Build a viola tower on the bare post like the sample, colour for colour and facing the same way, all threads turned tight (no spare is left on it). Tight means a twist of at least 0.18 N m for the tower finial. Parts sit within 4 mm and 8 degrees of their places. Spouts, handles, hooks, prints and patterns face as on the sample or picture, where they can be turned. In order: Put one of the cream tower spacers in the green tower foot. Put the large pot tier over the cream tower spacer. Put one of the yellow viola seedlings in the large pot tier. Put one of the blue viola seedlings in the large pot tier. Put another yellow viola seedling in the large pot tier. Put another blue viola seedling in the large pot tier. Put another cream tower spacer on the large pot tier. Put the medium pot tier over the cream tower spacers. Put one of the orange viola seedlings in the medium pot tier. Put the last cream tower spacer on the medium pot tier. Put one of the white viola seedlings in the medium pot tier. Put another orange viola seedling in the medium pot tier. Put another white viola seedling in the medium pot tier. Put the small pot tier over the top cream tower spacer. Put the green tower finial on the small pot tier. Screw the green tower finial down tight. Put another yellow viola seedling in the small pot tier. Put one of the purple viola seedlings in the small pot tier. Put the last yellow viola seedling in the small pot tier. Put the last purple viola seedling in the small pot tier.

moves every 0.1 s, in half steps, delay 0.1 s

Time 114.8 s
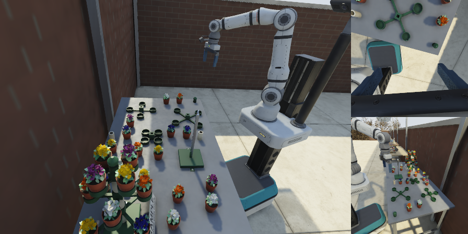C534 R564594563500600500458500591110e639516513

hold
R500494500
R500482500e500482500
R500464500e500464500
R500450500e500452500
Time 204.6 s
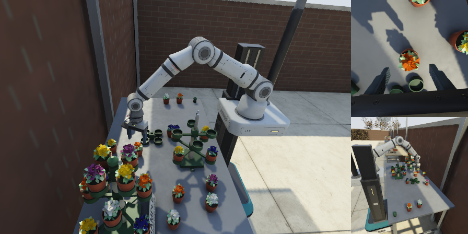C534 R459666437500600500406500534078e529548453

R500558500
R500562500
R500560500
R500548500
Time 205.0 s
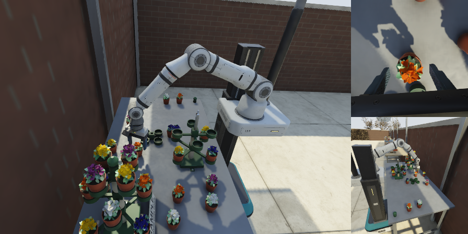C534 R459678437500600500406500534078e526555452

R500534500500500500473
R500520500
R500512500
hold
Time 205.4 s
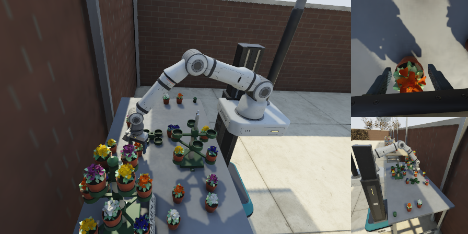C534 R459685437500600500406500534063e524561452

hold
hold
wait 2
R500480500
R501460501
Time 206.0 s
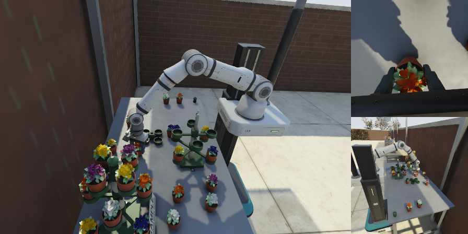C534 R459685437500600500406500534053e524561452

R506438500
R517430499
R531420496500504500500
R551416495500506500500
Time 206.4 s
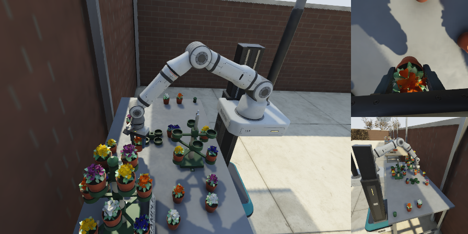C534 R461673437500600500406500534053e527553452

R565412494500510500500
R572412493500512500500
R572412493500516500500
R572414490501516499500
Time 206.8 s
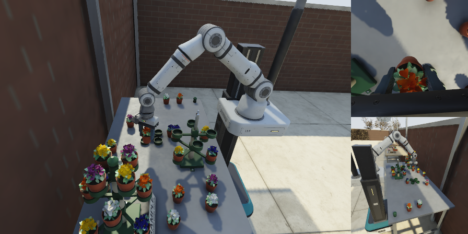C534 R474655436499600500409499541053e538535453

R572414490501518499500
R575416490500518497500
R580422489499516499500
R586434489499514499500
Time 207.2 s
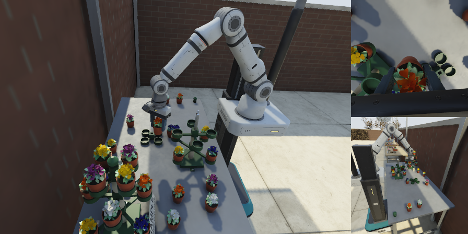C534 R489638434499600500414499552053e553519454

R589458489500510500500
R587478490501506499500
R573496494
R554502495
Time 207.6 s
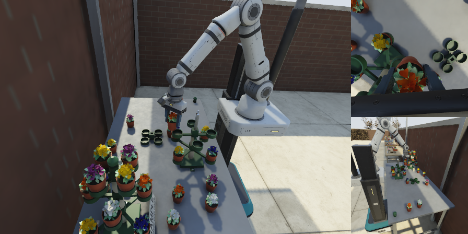C534 R506631432499600500418499557053e568508456

R530504497
R511502497
hold
R500500500
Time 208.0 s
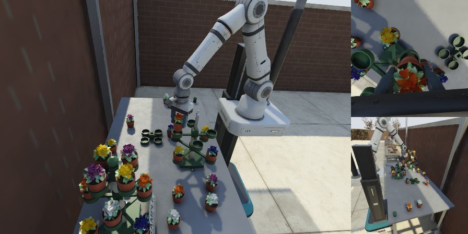C534 R512631432499600500418499557053e572506456

hold
R500504500
R499514499
R499522499
R499526499
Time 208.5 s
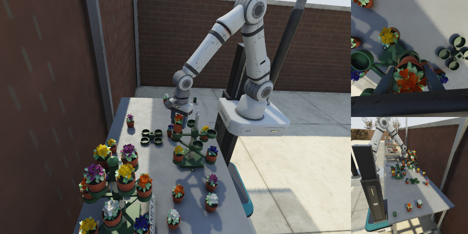C534 R511633431500600500418500557053e571507456

R500526500
R500524500
R500518500
R500514500
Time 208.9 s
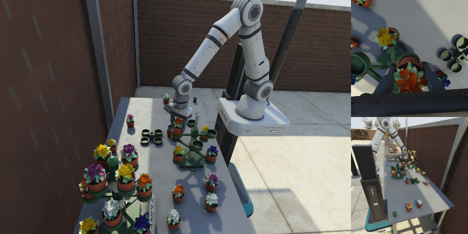C534 R511638431500600500418500557053e568509454

R500508500500500500513
hold
hold
hold
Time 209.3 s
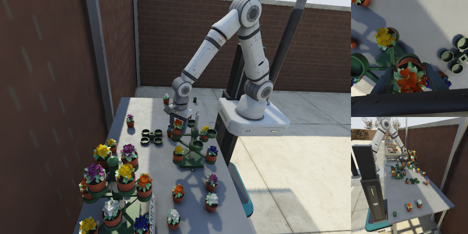C534 R511640431500600500418500557066e566510454

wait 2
R500480500
R500460500
R500440500499500501500
R500436500
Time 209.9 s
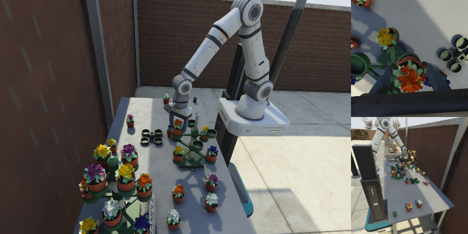C534 R511636431500600500418500557066e569508455

R491444492497498500500
R481460480497494500500
R460484464496490502500
R445506450497488503494
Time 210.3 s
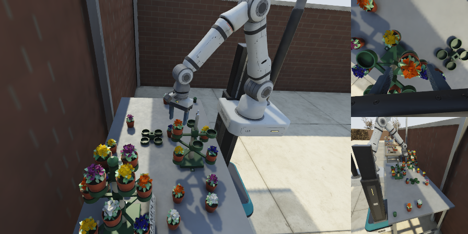C534 R510625430499600498417500556066e574505457

R431532442494486503500
R425552440492482506500
R421564441489478506500
R421566441489476506500
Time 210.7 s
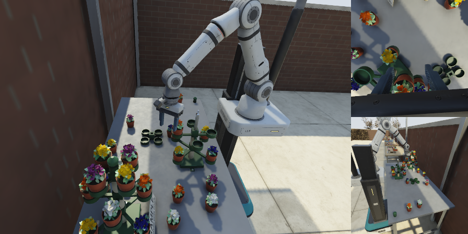C534 R497630419497600495412500547060e564512451

R421568441487474505500
R421568441486474506500
R421568444486474506500
R421568444487476505500
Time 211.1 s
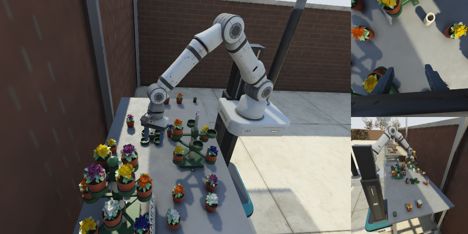C534 R482643407496599486405500531060e549526444

R422568443487478505500
R422568443489480503500
R428562445492482503500
R434556451493486502500
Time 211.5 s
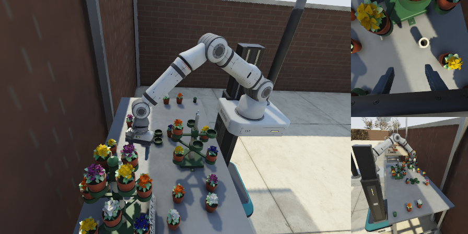C534 R465658394497597477401500514060e534550437

R447546460494492503500
R461534472
R478518485
R491506495
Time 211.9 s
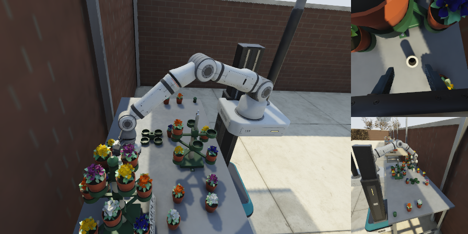C534 R455666387497597475400500509060e530562434

hold
hold
hold
R499510499
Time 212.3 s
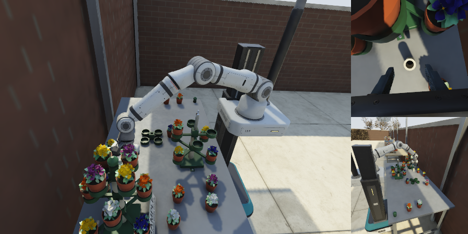C534 R454667386497597474400499509060e529563434

R500524497
R500538494
R500544494
R500546494
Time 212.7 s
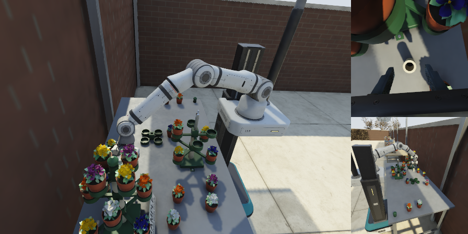C534 R454672385497597474400499509060e528566433

R500542494
R500534494
R498526496500498500460
R499516499500498500460
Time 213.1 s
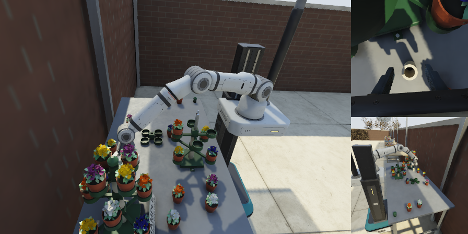C534 R454680384497597474400499509060e527573432

R500508500500500500460
R500502500500502500460
R500500500500500500460
R500500500500500500462
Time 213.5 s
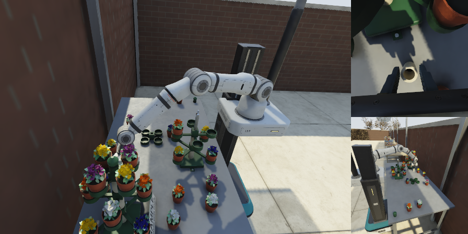C534 R454682384497597475400499509030e527575432

hold
hold
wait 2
R500480500
R503458500
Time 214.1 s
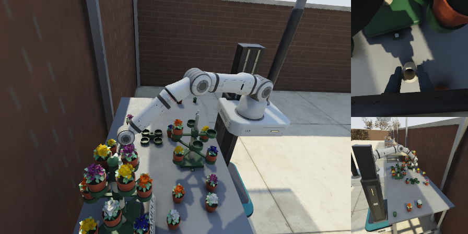C534 R454682384497597474400499509029e527575432

R506432503
R515420508
R533410517
R554410527
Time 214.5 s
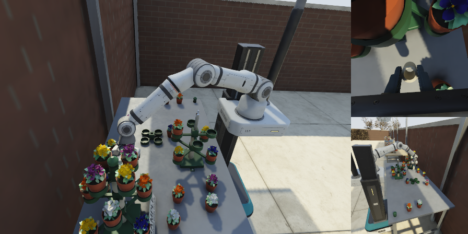C534 R456668385497597474400499509029e529565433

R569416534
R575424536
R580428537
R582428537
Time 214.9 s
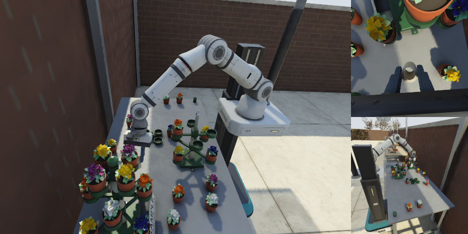C534 R469652392496597474400499509029e538543437

R582428537
R581426539
R578426539
R577424540
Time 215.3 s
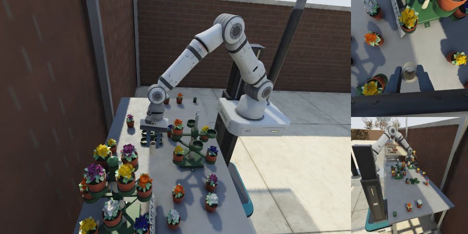C534 R488636401497597474400499509029e555520446

R577424540
R575424542
R573426545
R573426548
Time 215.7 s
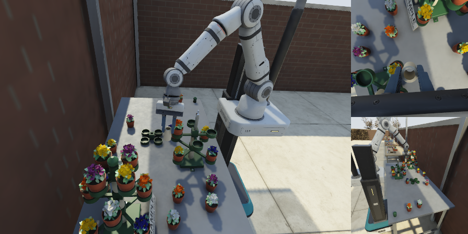C534 R501622408496597474400499509029e567510452

R573426551
R573428551
R575430552
R575436555
